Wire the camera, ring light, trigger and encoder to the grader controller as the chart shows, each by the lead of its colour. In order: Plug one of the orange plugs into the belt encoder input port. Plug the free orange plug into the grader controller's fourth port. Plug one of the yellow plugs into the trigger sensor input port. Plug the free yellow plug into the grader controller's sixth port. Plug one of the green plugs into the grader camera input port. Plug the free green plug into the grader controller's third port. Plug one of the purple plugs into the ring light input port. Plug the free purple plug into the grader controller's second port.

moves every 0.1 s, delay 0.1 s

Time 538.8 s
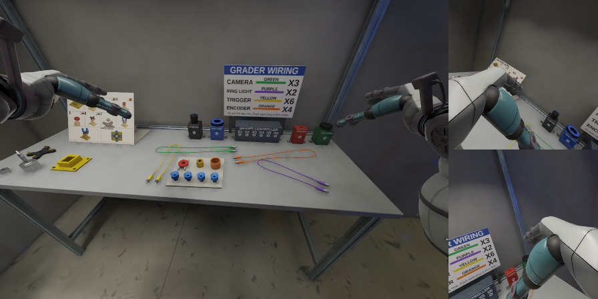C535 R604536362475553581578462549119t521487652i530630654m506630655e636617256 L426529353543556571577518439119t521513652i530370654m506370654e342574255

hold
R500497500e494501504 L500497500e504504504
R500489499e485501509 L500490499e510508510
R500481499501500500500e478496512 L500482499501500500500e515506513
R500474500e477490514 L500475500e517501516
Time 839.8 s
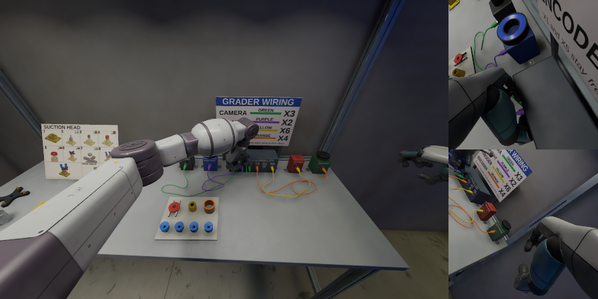C535 R682595358513590542455467583017t524532633i525584635m509555593e675551204 L525638409545589503588454512021t525470633i525413635m509446593e440568337

L498496500500500502500
L497496499500500503500
L497496499500500503500
L497495499500500503500
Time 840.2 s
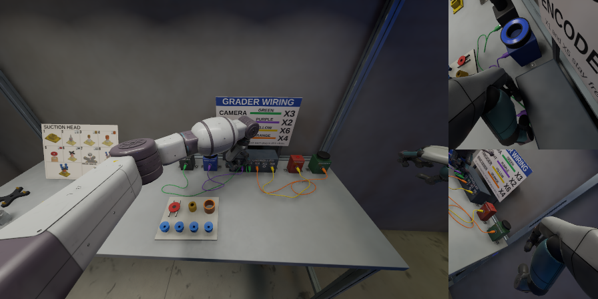C535 R682595358513590542455467583017t524532633i525584635m509555593e675551204 L524636409543590503590457512021t525470633i525413635m509446593e441567337

L497495499500500503500
L497496499500500503500
L497497499500500503500
L497496499500500503500
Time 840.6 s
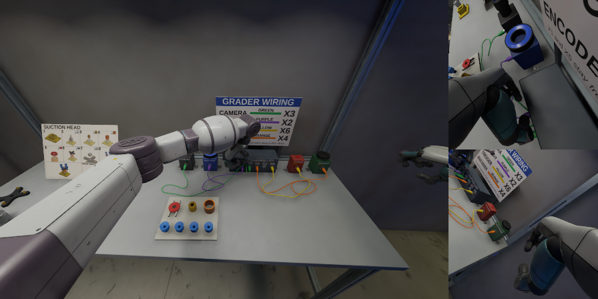C535 R682595358513590542455467583017t524532633i525584635m509555593e675551204 L522634409539592504591461512021t525470633i525413635m509446593e441565338

L497495500500500503500
L497496500500500503500
L497496499500500503500
L497496499500500503500
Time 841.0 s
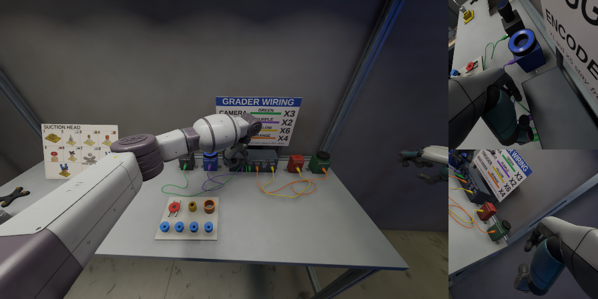C535 R682595358513590542455467583017t524532633i525584635m509555593e675551204 L521632408535594504593465512021t525470633i525413635m509446593e442564338

L497495499500500503500
L497496499
L496496499500500502500
L496496499500500502500
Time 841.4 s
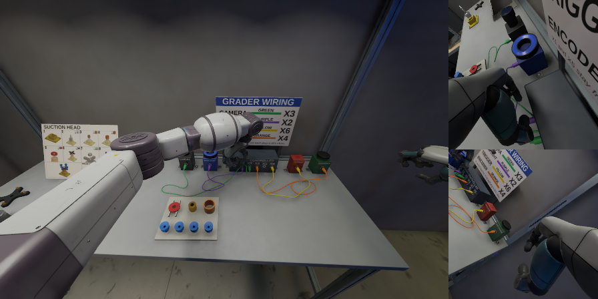C535 R682595358513590542455467583017t524532633i525584635m509555593e675551204 L520630408532595504594468512021t525470633i525413635m509446593e442562338

hold
L499499500500500501500
hold
hold
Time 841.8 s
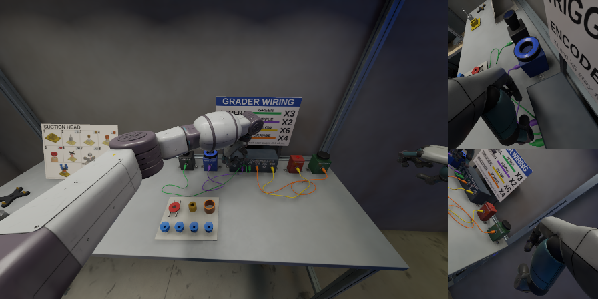C535 R682595358513590542455467583017t524532633i525584635m509555593e675551204 L518629408530595504595470512021t525470633i525413635m509446593e442562339

hold
Rt500496500i499503500 L495498497502500501500t499504500i499496500e492496500
Rt500493501i499507500 L489496492504501502500t499507502i499493502e483494500
Rt500490503i499509503 L481492486507502503500t497510508i498491507
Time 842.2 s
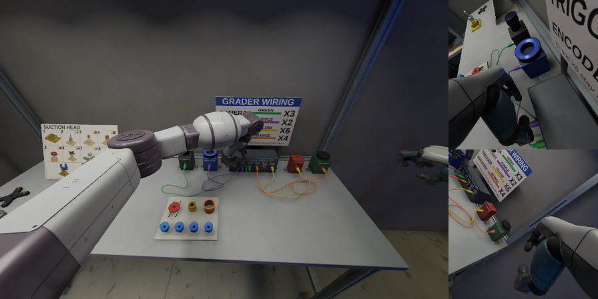C535 R682595358513590542455467583020t524530633i525586635m509555593e675551204 L517629407528596506595471511024t524473633i525411635m509446593e441561338

Rt497490509i497510509 L474488480511502505500t496510513i497492512
Rt497490513i497510513 L465484474516503508500t498509514i498490516
Rt498492514i498509514 L460483470519505510500t500508511i499491511e452485491
Rt501490511i500506509 L456482467518506512500t502511506i500490505e453482489
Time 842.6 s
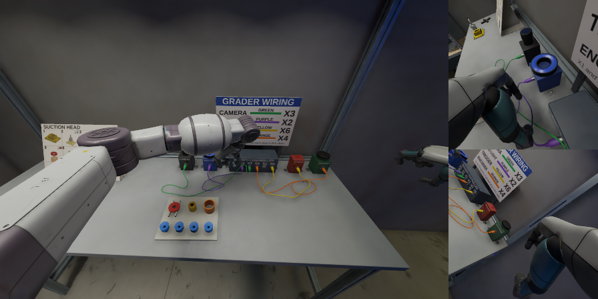C535 R682595358513590542455467583041t521517645i522601648m509555593e675551204 L505623398520595523598479502044t521486649i521396652m509446593e425558337

Rt502490505i500509504 L454481467514507512500t502509503e455481488
L453481468509508511500t503505501e454481485
Rt500496500 L452481469504509510500t502502500e455480483
L452479469500510509500t498501500e453479479
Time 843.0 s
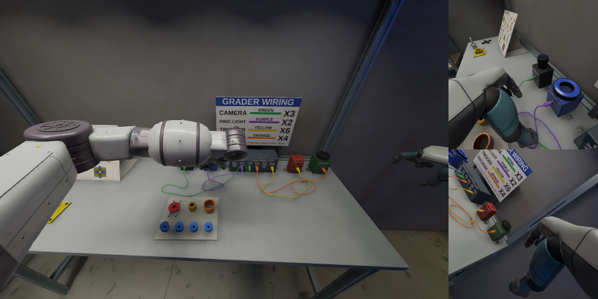C535 R682595358513590542455467583056t523506653i521611654m509555593e675551204 L485615385509591540599495488057t524495654i521389655m509446593e404550331

Rt499499500 L452481469497510508500e453480476
L453479471496509508500e456480474
L455481472497508508500e458482472
L460483474498507507500e461485472
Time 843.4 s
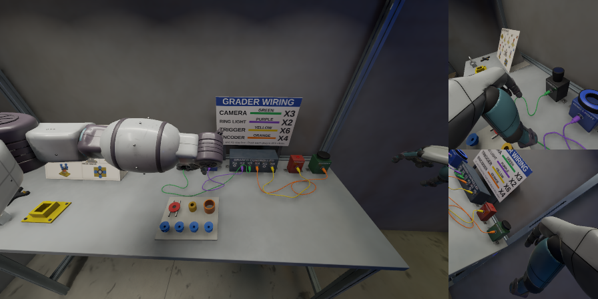C535 R682595358513590542455467583058t522505653i521611654m509555593e675551204 L465606371505593537596506473058t522496654i521389655m509446593e385542321

L465485477500505506500e469488475
L472489482501503505500e475492479
L478491486501502504500e481494483
L484493490
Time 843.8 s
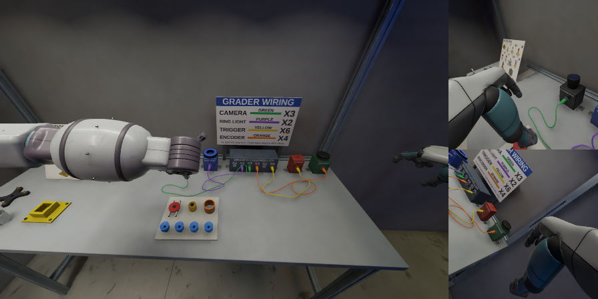C535 R682595359513590542455467583058t522505653i521611654m509555593e675551204 L451600362500593538593513467058t522496654i521389655m509446593e370537310

L490496493500501502500
L495497497
hold
hold
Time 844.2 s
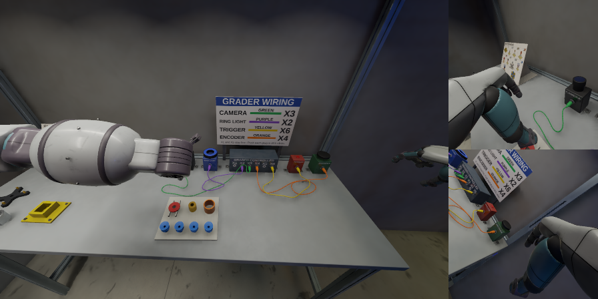C535 R682595358513590542455467583058t522505653i521611654m509555593e675551204 L447598359499592538593516465058t522496654i521389655m509446593e366535305

hold
hold
hold
hold
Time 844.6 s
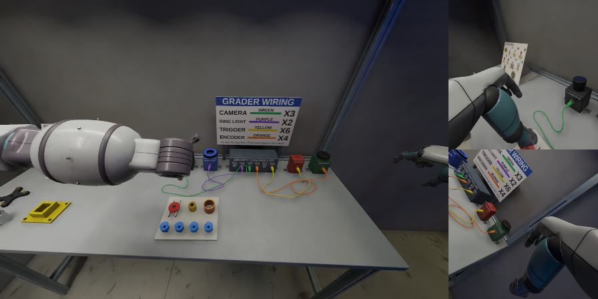C535 R682595358513590542455467583058t522505653i521611654m509555593e675551204 L447599359499592538593516466058t522496654i521389655m509446593e366535305

hold
hold
hold
hold
